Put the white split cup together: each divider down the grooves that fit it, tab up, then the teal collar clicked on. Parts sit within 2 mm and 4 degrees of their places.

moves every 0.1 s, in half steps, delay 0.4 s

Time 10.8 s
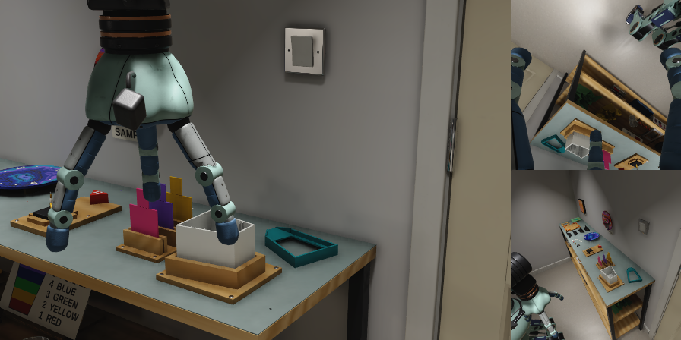C516 R481550386500600500409500542142t500418647i571541647m429541647e399458381

hold
B504499500
B513495500
B526490500
B539486500
B548483500
B554480500
B557479500
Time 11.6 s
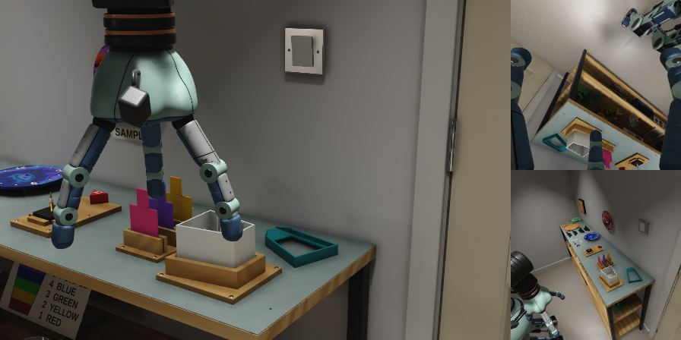C516 R483550388501600501409500542142t500418647i571541647m429541647e401458382

B556480501
B552482501
B545484500
B534488500
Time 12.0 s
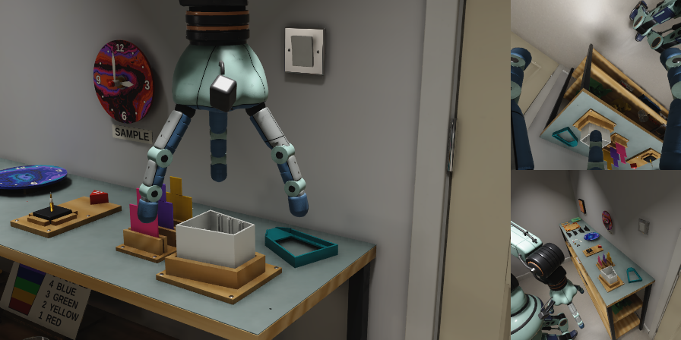C516 R500550405500600500409500542142t500418647i571541647m429541647e415458398

B521492500
B509496500
hold
hold
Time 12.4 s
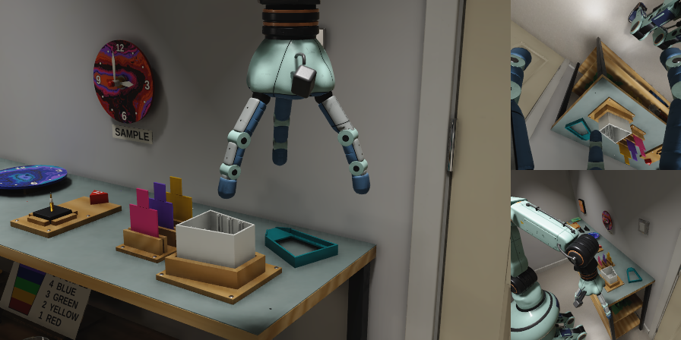C516 R517551423500600500409500542142t500418647i571541647m429541647e433458415

hold
hold
hold
hold
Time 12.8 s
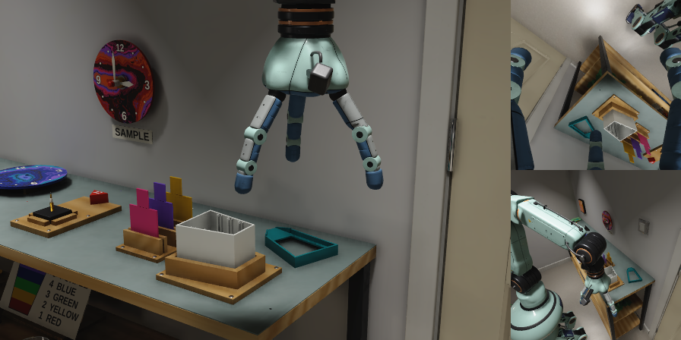C516 R519551425500600500409500542142t500418647i571541647m429541647e437458420

hold
R490500517500504500500t500511500i491495500m509495500
R478500541500510500500t500512500i490494500m510494500
R464502570500520500500t500511500i491495500m509495500
R452504594500532500500t500507499i491495499m509495499
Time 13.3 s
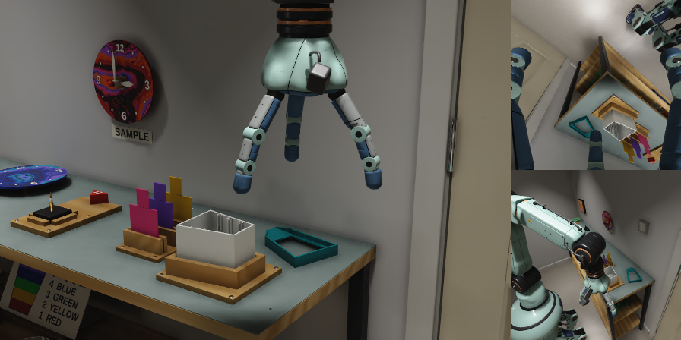C516 R519551425500600500409500542142t500418647i571541647m429541647e437458419

R444508608500542500500t500506500i491495500m509495500
R439508614500548500500t500505500i491495500m509495500
R438512616502554501500t500506500i490494500m510494500
R438514616503558500500t500507500i490494500m510494500
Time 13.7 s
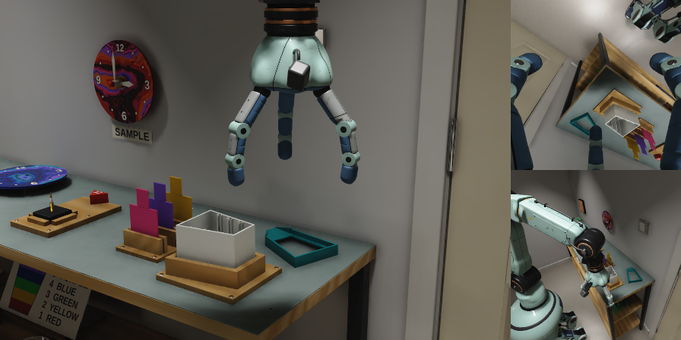C516 R514551433500600500413500549124t500430647i561535647m439535647e433457421

R440514617502560501500t500508500i490494500m510494500
R440516617502564501500t500508500i490494500m510494500
R440520617502566501500t500508500i490494500m510494500
R440522617503566500500t500508500i490494500m511494500
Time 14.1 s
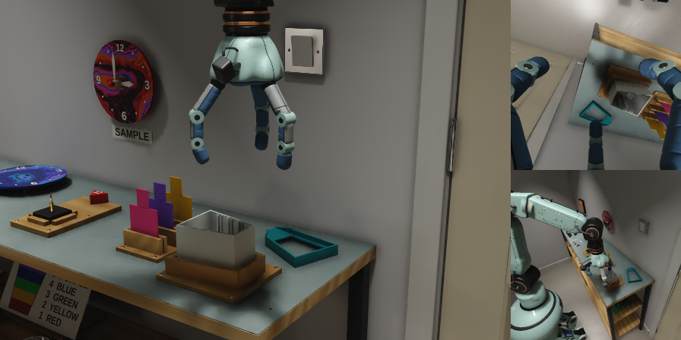C516 R502553458501600499435501576103t500437647i550529647m450529647e429457423

R440526617503564500500t500508500i489494500m511494500
R441528615504560501500t500511500i489494500m511494500
R440534617503558502500t500512500i490495500m506496500
R441538615502556501500t500512500i495497500m505497500
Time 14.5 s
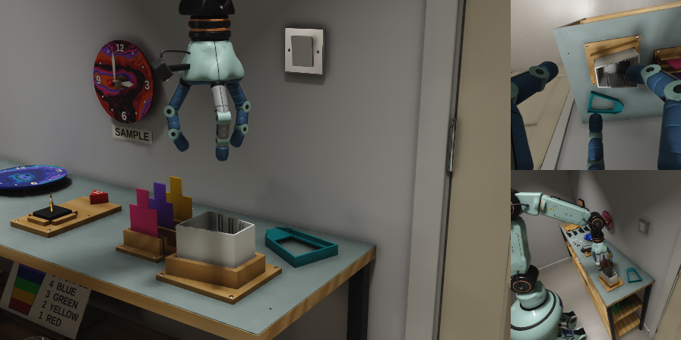C516 R488556483501600499477501597078t500447647i538522647m462522647e430458429

R445544611502550501500t500513500i497498500m504498500
R448548603503542500500t500504499i494496498m506497498
R456554584503530500500t500514495i480488491m520488491
R466556564502520501500t500504499i495497498m505497498
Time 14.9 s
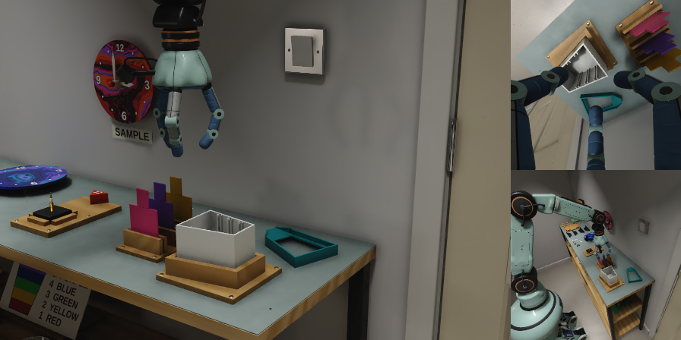C516 R475563508500600499523501597051t500460647i526515647m474515647e433463442

R483546537502512501500t500515495i487492493m514492493
R493536517t500498502i511507504m490506504
R498518506m490506504
R499506502i512507505
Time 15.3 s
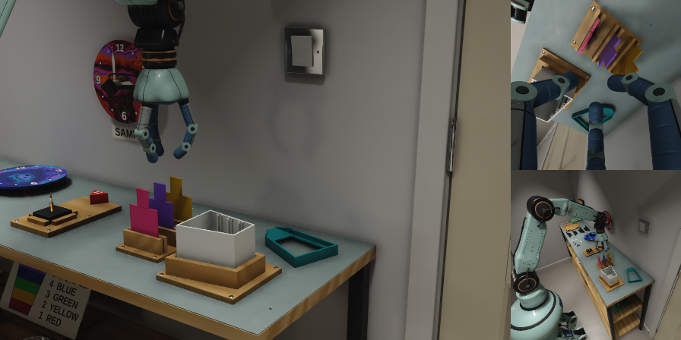C516 R463575532501600499554501584021t500475644i513507643m486508643e434474461

hold
Rt500499501
R501502498t500504501i496498501m503498501
R502516497i496498500
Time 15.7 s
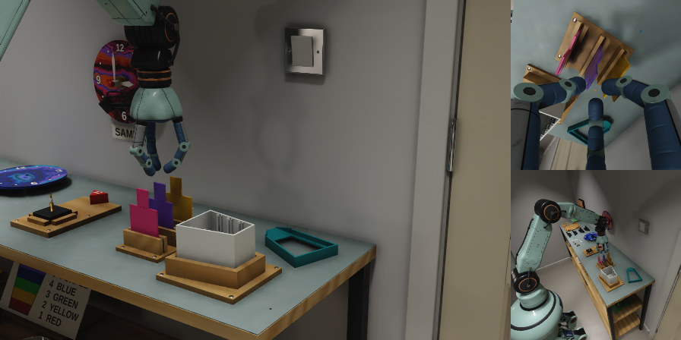C516 R461581536500600499557500582026t500477645i517510645m483510645e434477464

R505532494t500505500i495497500m504498500
R504538495t500506500i495497500m505497500
R501534498t500506500i495497500m505497500
R500520500t500505500i495497500m505497500
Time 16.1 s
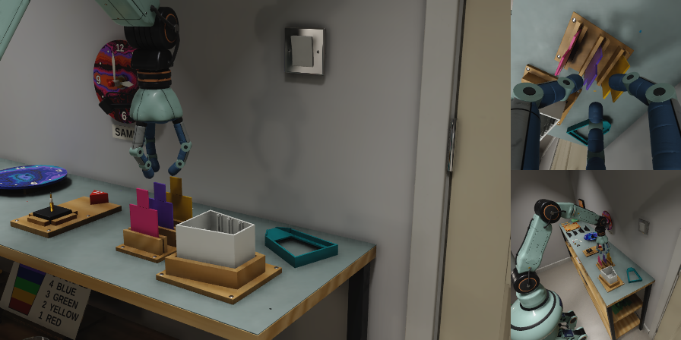C516 R461581535500600500557500582032t500476647i521512647m479512647e434476464

Rt500506500i495497500m505497500
Rt500505500i495497500m505497500
Rt500505500i495497500m505497500
Rt500506500i495497500m505497500
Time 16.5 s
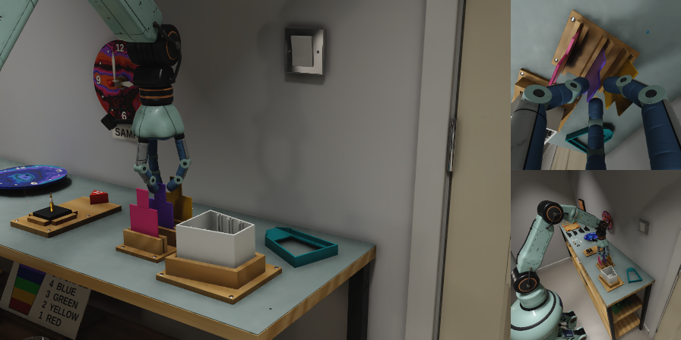C516 R461589535500600500557500582018t500483647i515509647m485509647e435479466

Rt500501499i494497499m506497499
Rt500500499i499499499m506496499
Rt500515492i483489488m517489488
Rt500529482i470482473m529482473
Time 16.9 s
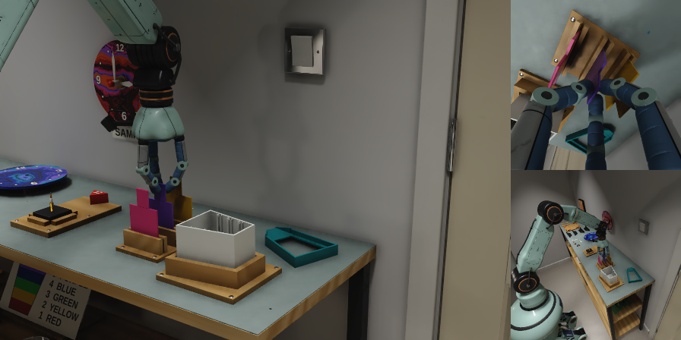C516 R461589535500600500557500582007t500489647i510506647m490506647e435479466

Rt500537472i462477458m536478458
Rt500535473
Rm535477460
R500496500t500533474m536478459
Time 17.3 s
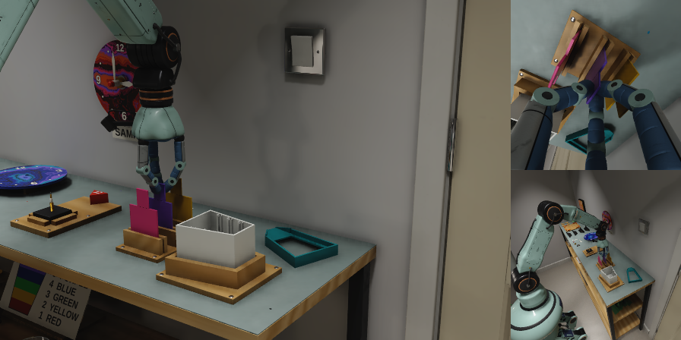C516 R461589535500600500557500582000t500490647i506504646m495504647e435479466

R500480500
R500458500
R502434497500508500500
R508420489500520500500
R527420470500544500500
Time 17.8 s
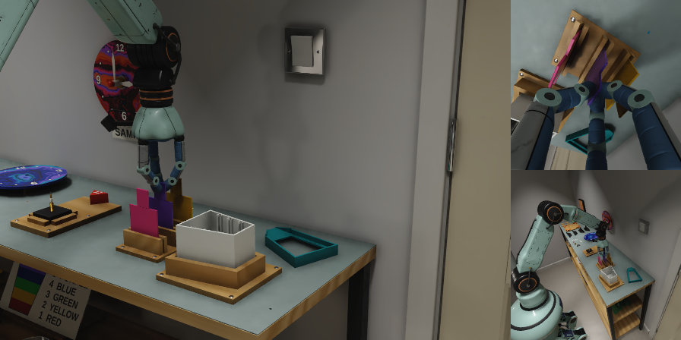C516 R461589535500600500557500582000t500492646i505505646m496504646e435479466

R544428450500568500500
R554446436501584498500
R558464431501592498500
R560478430498594499500
